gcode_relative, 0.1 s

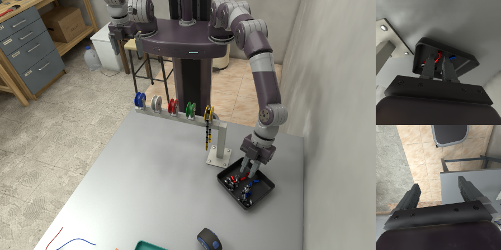R 294 -173 234, 0 0 -100, 0 100 0, 94. L 648 357 34, 32 -17 -93, 50 87 1, 22. Camera 1099 275 742, -65 -17 -74, -21 98 -4

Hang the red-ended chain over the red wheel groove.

T2 G91 G1 X-0.1 Y0.2 Z-3.0
